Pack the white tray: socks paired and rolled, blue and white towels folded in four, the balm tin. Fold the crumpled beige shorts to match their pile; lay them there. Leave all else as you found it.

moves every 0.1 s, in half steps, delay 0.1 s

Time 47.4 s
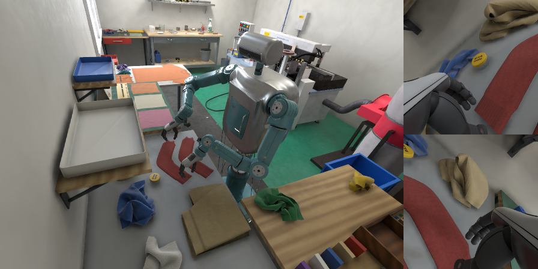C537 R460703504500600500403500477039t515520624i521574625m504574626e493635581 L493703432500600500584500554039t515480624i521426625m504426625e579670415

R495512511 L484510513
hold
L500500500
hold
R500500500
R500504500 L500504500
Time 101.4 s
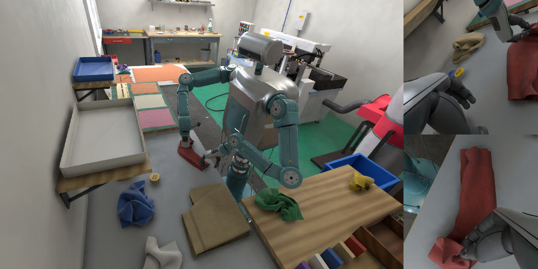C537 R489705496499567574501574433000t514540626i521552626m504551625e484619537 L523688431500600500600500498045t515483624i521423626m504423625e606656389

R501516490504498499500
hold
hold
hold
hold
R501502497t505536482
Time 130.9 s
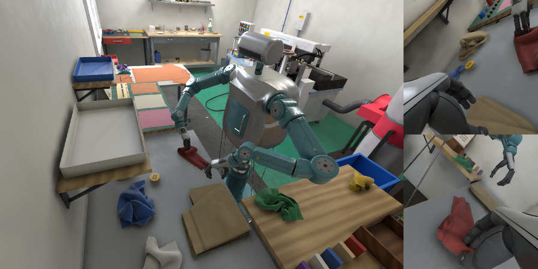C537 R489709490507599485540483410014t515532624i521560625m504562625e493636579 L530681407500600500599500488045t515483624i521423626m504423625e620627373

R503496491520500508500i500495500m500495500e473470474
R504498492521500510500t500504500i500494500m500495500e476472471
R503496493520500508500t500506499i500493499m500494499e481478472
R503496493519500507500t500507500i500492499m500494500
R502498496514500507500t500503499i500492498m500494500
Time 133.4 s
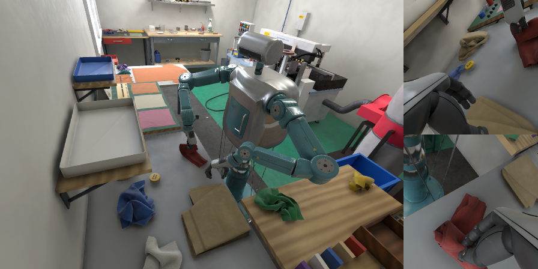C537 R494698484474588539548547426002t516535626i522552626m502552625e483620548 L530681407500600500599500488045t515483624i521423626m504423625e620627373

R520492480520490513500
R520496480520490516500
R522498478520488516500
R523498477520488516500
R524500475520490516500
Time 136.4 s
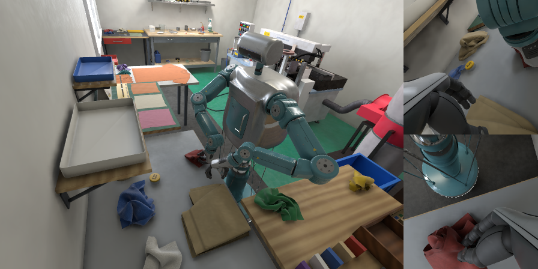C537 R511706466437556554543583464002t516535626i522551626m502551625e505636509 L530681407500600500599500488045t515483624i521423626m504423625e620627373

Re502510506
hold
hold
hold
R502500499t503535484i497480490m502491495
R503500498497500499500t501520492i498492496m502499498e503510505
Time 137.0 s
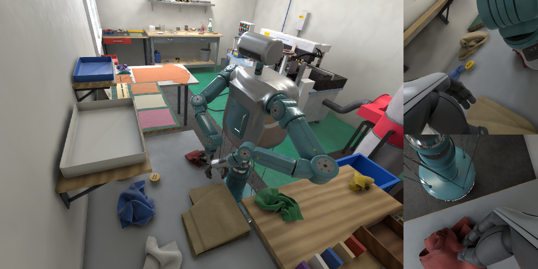C537 R512708466438559552545581462002t516535626i522551626m502551625e505637510 L530681407500600500599500488045t515483624i521423626m504423625e620627373

R505500497t499502497i499509500m501508500e506516508
R503500498499500498500t499495499i500512500m501511501e504514507
R502500496498500497500t499494499i500511499m501510500e503512505
R502500496498500497500t499493500m501507500e503512508
R505498497498500497500t500498500i500502500m500502500e503512508
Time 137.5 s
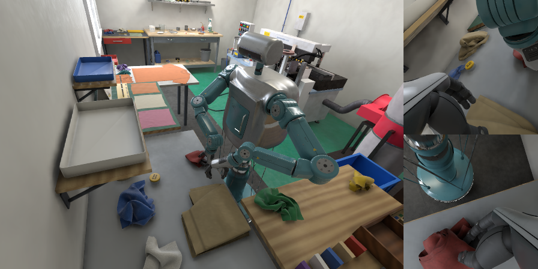C537 R513708465440561551547579460017t515531624i521563625m504563625e506641512 L530681407500600500599500488045t515483624i521423626m504423625e620627373

R505498497497500495500i500499500e503512508
R508498494494500494500t500502500i500501500m500501500e502512511
R511496491493500493500t501507499i500498499m500499500e502512511
R514494488492500491500t501511497i500495498m500497499
R517494486492500491500t501510497
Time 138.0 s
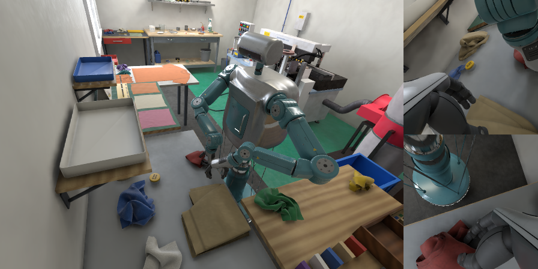C537 R515707463443567548551575457015t515533624i521563625m504564625e507644514 L530681407500600500599500488045t515483624i521423626m504423625e620627373

R516492487492500491500
R512488490492500488500t499491502i500503502m500502501
R507478493486500483500m500502501
R504468495480502477500
R502458499478502474500
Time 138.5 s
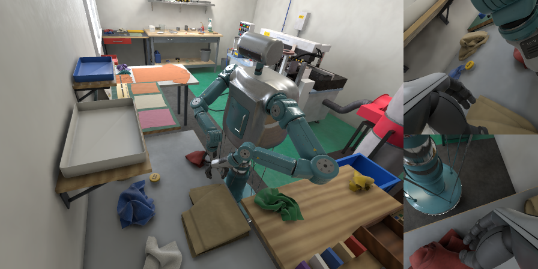C537 R519704460450576542558565451014t515534623i521562625m504563625e505644516 L530681407500600500599500488045t515483624i521423626m504423625e620627373

R498456501477502472500
R491460508478504474500
R484468515478504474500
R473474525476502475500
R466478532476502475500e488516580
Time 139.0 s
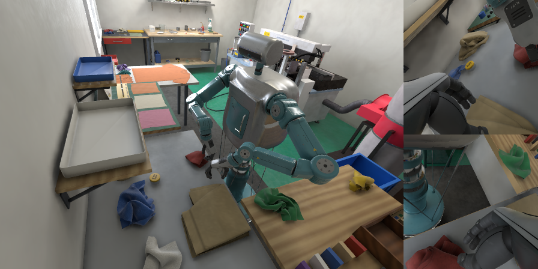C537 R517694461474594523570535437018t515530624i521563625m504563625e497645535 L530681407500600500599500488045t515483624i521423626m504423625e620627373

R464482536478504474500e495518580
R464488536478504474500
R466496532477502477500
R468502528477502477500
R470506527479502476500
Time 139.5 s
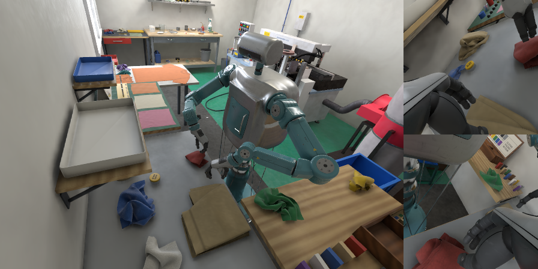C537 R509690469497600502573504432018t515530624i521563625m504563625e497650554 L530681407500600500599500488045t515483624i521423626m504423625e620627373

R473508525480502477500
R482508517487502487500
R493504504495502496500
hold
hold
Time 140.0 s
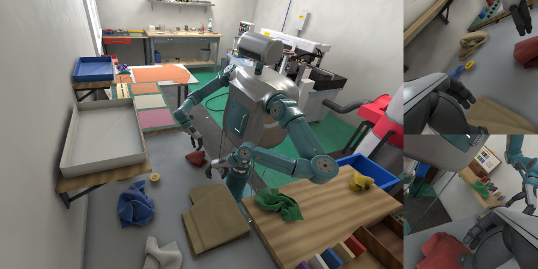C537 R505692473510599490571486431018t515530624i521563625m504563625e499652560 L530681407500600500599500488045t515483624i521423626m504423625e620627373

R521504481507498507500t500502500i500497500m500498500
R543508464513498513500t500504500i500495500m500495500
R552510456514498514500i500495500
R547514459513498516500t500503500i500494500m500495500
R538518467513498516500t500503500i500494500m500495500
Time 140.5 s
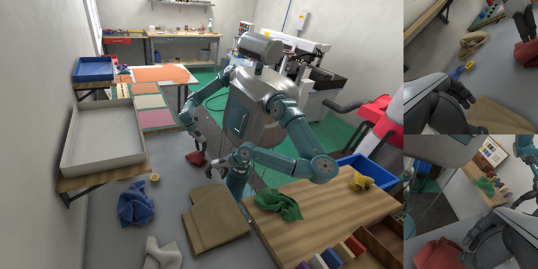C537 R513694466502600499573498431010t515534624i521558626m504559625e499652550 L530681407500600500599500488045t515483624i521423626m504423625e620627373

R533520473515498516500t500503501i500494500m500495500
R523522480515498516500t500503501i500495500m500495500
R514524486514498514500t500504500m500496500
R507530493514498514500t500506500m500497500
R505534497515498516500t500504499i500497499
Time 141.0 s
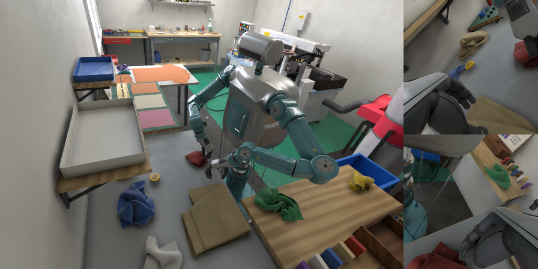C537 R519700461487598512573518434000t515538625i521551626m504552625e501652539 L530681407500600500599500488045t515483624i521423626m504423625e620627373

R503536498515500519500t501514495i499491496m500496498
R502536499514500517500t502520492i498486494m500493497
R498532501510500512500t502517493i499488495m500495497
R495526503506500506500t502508497i500494498m500498499
R493522507502500503500t501501499i501498499m500501500
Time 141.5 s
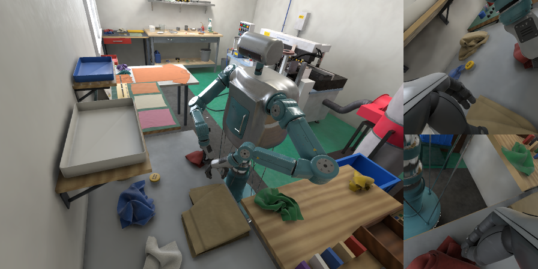C537 R519708461474594523570535437000t514543624i520550625m504548624e503652533 L530681407500600500599500488045t515483624i521423626m504423625e620627373

R491518508502500503500t502512495i498488495m501497498
R494510506t504524489i498481491m501493496
Rt505530485i497477488m501491495
hold
hold
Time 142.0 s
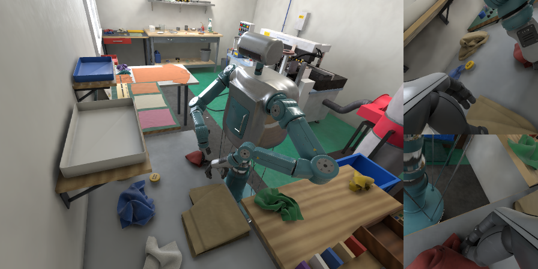C537 R517711462472593525569537438000t513545623i521548625m503548624e503652533 L530681407500600500599500488045t515483624i521423626m504423625e620627373

hold
hold
R495500503496500498500t505521489i497484492m501496497
R493498507493500493500t503498499i500504500m500511501
R491498508491500489500t502473503i502528503m499530503
R493498507488500486500t502465503i501534501m500535502
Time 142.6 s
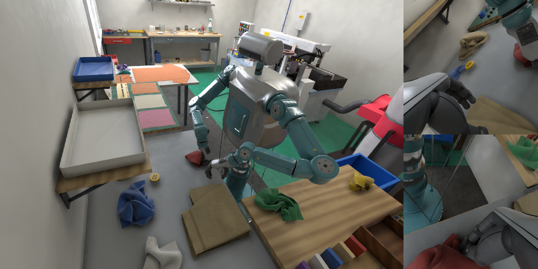C537 R516711463476594522570533436000t514544622i522551625m503554624e502653537 L530681407500600500599500488045t515483624i521423626m504423625e620627373

R493500507490500488500t501468501i499535499m502528500
R493506507491500489500i497530496m502522498
R494508506493500493500i497524496m502516499
R494508506496500493500i498518497m501511500
R496506505497500495500
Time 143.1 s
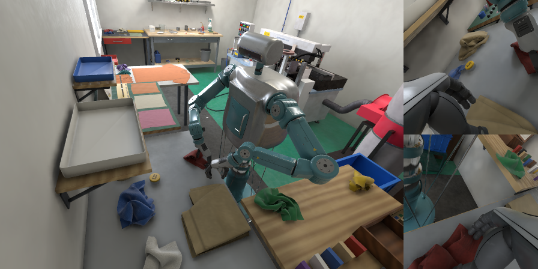C537 R515710465485598513572520434067t515508624i520593623m505589623e502654543 L530681407500600500599500488045t515483624i521423626m504423625e620627373

R497506507497500495500t500499500i500503500
R496506508498500497500i501491503m500504501
R494506506498500497500i502488503
R494504506m500501502
R493504507499498498500t500499501i501493502m500499502
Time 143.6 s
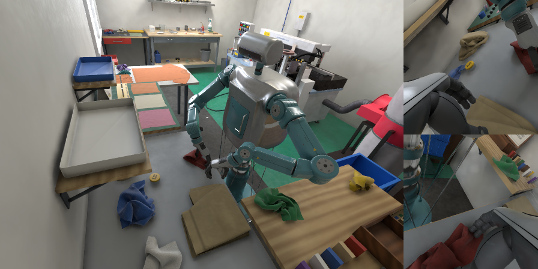C537 R514711466489599509573514433068t515508624i521590624m505592624e502654546 L530681407500600500599500488045t515483624i521423626m504423625e620627373

R493506507499498498500i500495501m500498502
R493506507501500497500m499497501
R493506507501500497500t501499500m499496501
R493506507
R493506507500500500500m500497500
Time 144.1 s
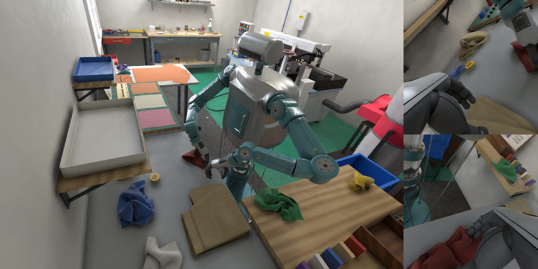C537 R512711467492599507574511433065t515507625i521585626m504589626e501654547 L530681407500600500599500488045t515483624i521423626m504423625e620627373

R493504507500500500500m500497500
R493504507499500498500
R494504506i500501500m500498500
hold
Rt500499499m500499499
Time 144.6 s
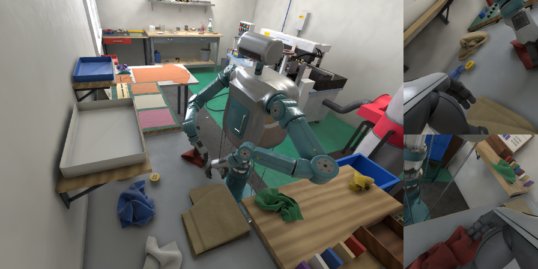C537 R511711468493600506574509433063t515507625i521585626m504586626e501654549 L530681407500600500599500488045t515483624i521423626m504423625e620627373

Ri500501500
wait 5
Rm500501500
Rt500500501i500501500
R500502500
R505492497m501500501
R509480492i500501499
R513472487
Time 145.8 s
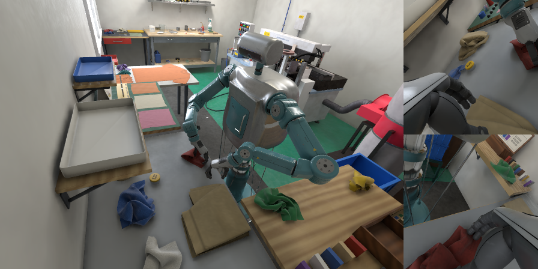C537 R512709467493600506574510433065t515507625i521587625m505586626e501654548 L530681407500600500599500488045t515483624i521423626m504423625e620627373

R514468486i500499500
R514466488m499500500
R511466491
R503464498498502497500
R494462506496504493500
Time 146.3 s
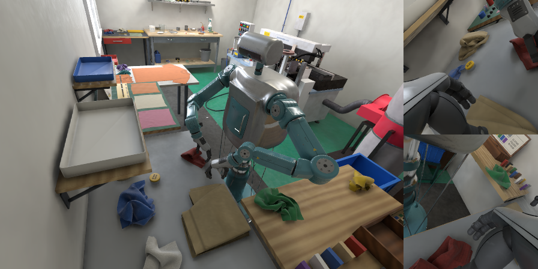C537 R515700465493600506574509433064t515507625i521586625m504586626e499652547 L530681407500600500599500488045t515483624i521423626m504423625e620627373

R486460512493504493500
R482462517494504494500
R481468518494502494500i500501500
R478478522494502492500
R475486524492504491500
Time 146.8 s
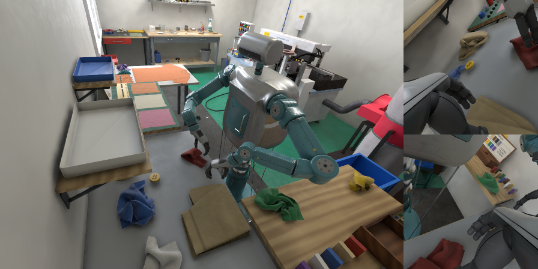C537 R510691469500600500572500430064t515507625i521586625m504586626e497650554 L530681407500600500599500488045t515483624i521423626m504423625e620627373

R473492525491506489500
R469496530489506491500
R464498533489506491500
R462498537488506489500
R464500533491506489500
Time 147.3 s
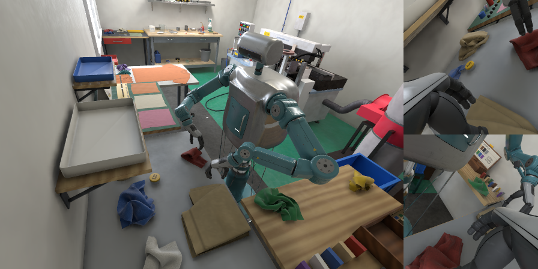C537 R502689477509599489567486427064t515507625i521587625m504586626e498650565 L530681407500600500599500488045t515483624i521423626m504423625e620627373

R478500522494504494500
hold
hold
R498502501t500499500i500501500m500502500
R490514507497498495500t500494500i500506500m500506500
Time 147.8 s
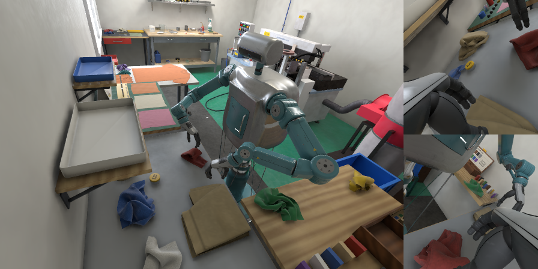C537 R499689479511598487566482427065t515507625i521587625m504586626e499650568 L530681407500600500599500488045t515483624i521423626m504423625e620627373

R480528513493496493500
R477534515492496491500
R478532514492496491500
R483532511492494491500
R487532506491496494500
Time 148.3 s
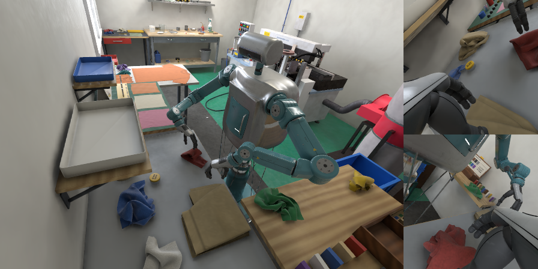C537 R494697483520596480567472431076t515501625i521592625m504592626e501653567 L530681407500600500599500488045t515483624i521423626m504423625e620627373

R494530502494496494500
R498530501
R500530500499498498500
R500530500497500499500e502504492
R500528500497500499500
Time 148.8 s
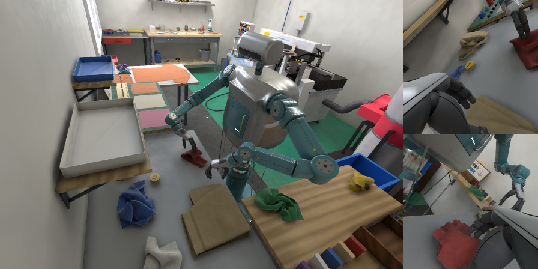C537 R494705483524594477567467434076t515501625i521592625m504592626e502655564 L530681407500600500599500488045t515483624i521423626m504423625e620627373

R500524500499498498500
R500516500499498498500
hold
hold
hold
Rt500500499
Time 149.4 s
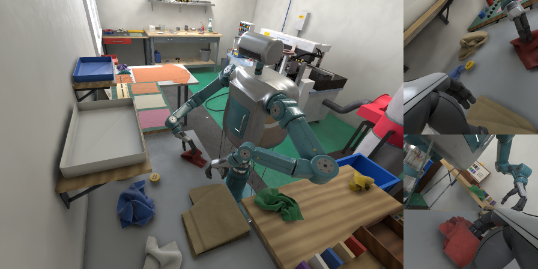C537 R494709483525594476567466435076t515501625i521592625m504592626e503655563 L530681407500600500599500488045t515483624i521423626m504423625e620627373

hold
R498500501
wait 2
R499500498
hold
Rt500500501
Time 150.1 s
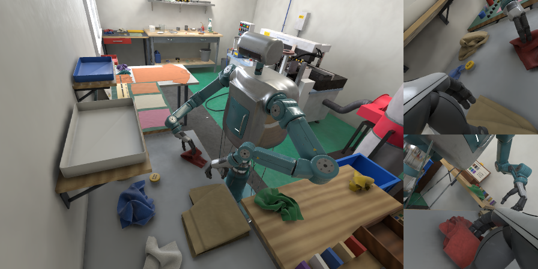C537 R493709483525594476567466435076t515501624i521592625m504592626e503655563 L530681407500600500599500488045t515483624i521423626m504423625e620627373

hold
Rt500506500i500497500m500497499
R502500499501500502500t500512500i500491500m500492500
Ri500488500m500488500
R501500497502500503500t500511500i500488500m500488500
R502500496504500502500t499500500i500499500m500500499
R502500496504500502500t500504500i500498500m500499500
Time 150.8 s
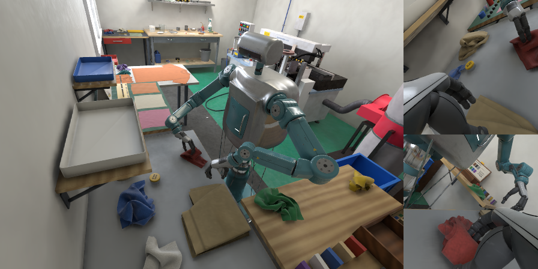C537 R494709482523595477568468434050t515514625i521579625m504579625e503655563 L530681407500600500599500488045t515483624i521423626m504423625e620627373

R502500496t500501500i500497500m500496500
R502500496502500503500t500504500i500495500m500495500
R502500496502500503500t500504500i500495500m500495500
R502498496505500504500i500498500m500499500
R504498495507500507500t500505499i500497499m500498499
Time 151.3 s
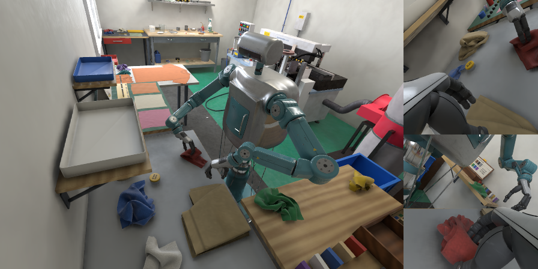C537 R494709481521596479569471433045t515517625i521576625m504577625e502655562 L530681407500600500599500488045t515483624i521423626m504423625e620627373

R504498495507500507500t500505499i500497499
R504496495507500507500i500497500m500498500
R504496495507500507500t500503500i500498500
R504496495507500507500i500498500m500498500
R504494495507500507500
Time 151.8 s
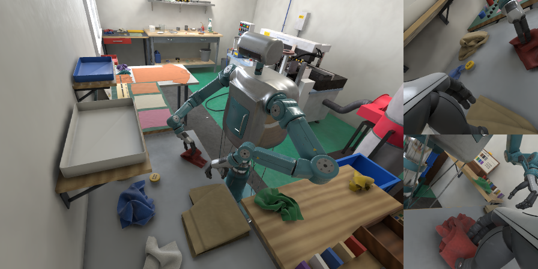C537 R495708480515598486570480432036t515523624i521572625m504574625e501654562 L530681407500600500599500488045t515483624i521423626m504423625e620627373

R506494494508500509500m500498500
R507494493513500516500t500499500
R509494492518500519500
R511494491522498522500
R511494491522498522500
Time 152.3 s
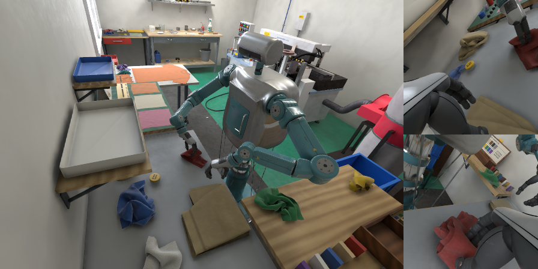C537 R496706479501600499572498430033t515523624i521571625m504572625e499651560 L530681407500600500599500488045t515483624i521423626m504423625e620627373

R511492491522500522500t500499500
R511492491522500522500
R509494489522498522500
R509496489522498522500
R512496490522498522500
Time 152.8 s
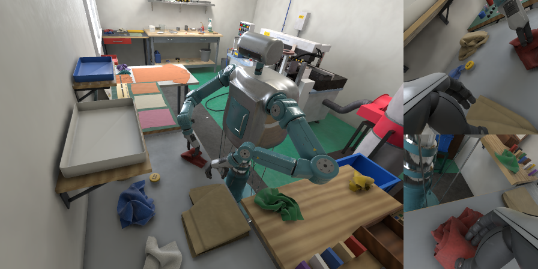C537 R498705477482597516571524433034t515522624i521571625m504572625e496649553 L530681407500600500599500488045t515483624i521423626m504423625e620627373

R513496491522498522500
R511496491521498524500
R511498491521498524500t500497501i500503501m500503501
R511498488522498522500
R512498490522498522500t500498500m500502500
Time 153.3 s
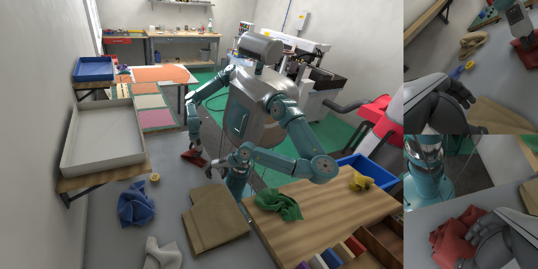C537 R500703476462586534563551442036t515521624i521572625m504572625e496646541 L530681407500600500599500488045t515483624i521423626m504423625e620627373

R511498491521498524500i500501500
R511500491521498524500
R511500491523498523500
R509500489523498523500
R509500489520500523500
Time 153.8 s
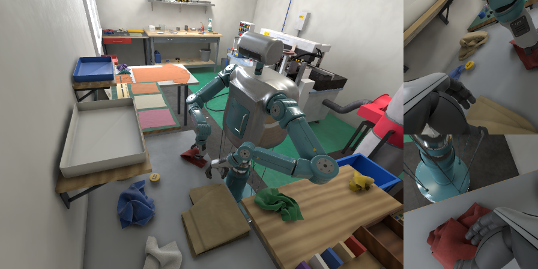C537 R502702473443565550549576457040t515519624i521574626m504574625e501644524 L530681407500600500599500488045t515483624i521423626m504423625e620627373

R509502492517500522500
R510502493518498519500
R510504493518498519500
R509504492519498521500
R509502492519498521500e542510462
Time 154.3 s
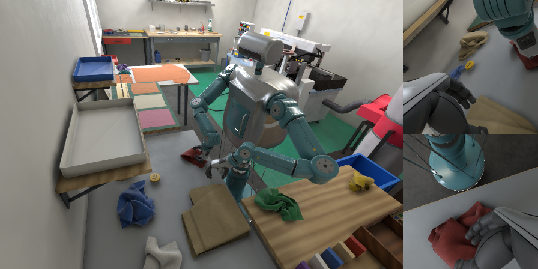C537 R504702472432543559533590472040t515519624i521574626m504574625e508644512 L530681407500600500599500488045t515483624i521423626m504423625e620627373

R507502493517498522500e548518468
R508504494515498519500e544516473
R505502497509498511500e528508484
hold
hold
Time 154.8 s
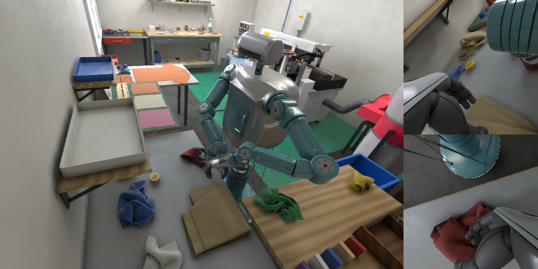C537 R506702470426524563519597484040t515519624i521574626m504574625e517647506 L530680407500600500599500488045t515483624i521423626m504423625e620627373

R500500500500500500500
Rt500498500i500502500m500502500
R502494499493500493500t500493500i500507500m500507500
R505484497483500482500t500493500i500507500m500507500
R502478496480500477500
R501476497480500477500
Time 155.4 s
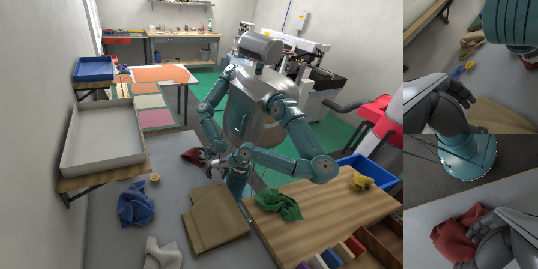C537 R507700470428535560527594477052t515513624i521581626m504581625e512646511 L530681407500600500599500488045t515483624i521423626m504423625e620627373

R500478500482500476500e462492533
R498480501482500476500e458486535
R497482502479502476500e457480536
R495482503479504476500e459480539
R494482506480504477500e464486543
